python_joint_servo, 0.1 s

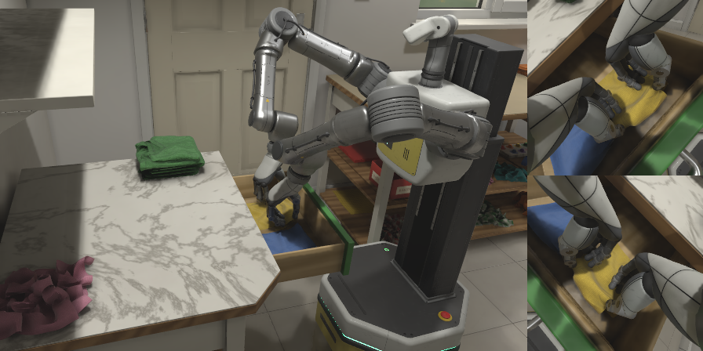R joints 114 40 -122 107 -87 34 -110, 507 -29 703, -34 0 -94, 90 30 -32, 21, tips 16 32 134, 25 69 135, 6 69 135, -11 70 132. L joints 108 48 -115 110 -93 40 -111, 505 65 700, -34 0 -94, -90 29 32, 22, tips 15 -32 134, 25 -70 135, 6 -70 135, -12 -70 131. Torso joints 476. Base. Camera 963 1097 1457, -30 -82 -49, -95 31 5
right.servo_j([1.996, 0.706, -2.123, 1.865, -1.517, 0.596, -1.924])
right.gripper.move(0.021)
right.move_thumb(0.016, 0.032, 0.134)
right.move_index(0.025, 0.069, 0.135)
right.move_middle(0.006, 0.069, 0.135)
right.move_ring(-0.011, 0.070, 0.132)
left.servo_j([1.887, 0.837, -2.013, 1.914, -1.619, 0.704, -1.943])
left.gripper.move(0.022)
left.move_thumb(0.015, -0.032, 0.134)
left.move_index(0.025, -0.070, 0.135)
left.move_middle(0.006, -0.070, 0.135)
left.move_ring(-0.012, -0.070, 0.131)
torso.move(0.476)
base.move(0.000, 0.000, 0.000)

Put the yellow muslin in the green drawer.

right.servo_j([2.003, 0.703, -2.129, 1.869, -1.553, 0.585, -1.889])
right.gripper.move(0.026)
right.move_thumb(0.016, 0.029, 0.134)
right.move_index(0.025, 0.072, 0.135)
right.move_middle(0.006, 0.072, 0.135)
right.move_ring(-0.011, 0.073, 0.132)
left.servo_j([1.887, 0.839, -2.015, 1.915, -1.646, 0.697, -1.921])
left.gripper.move(0.026)
left.move_thumb(0.015, -0.030, 0.134)
left.move_index(0.025, -0.073, 0.135)
left.move_middle(0.006, -0.071, 0.135)
left.move_ring(-0.012, -0.072, 0.131)
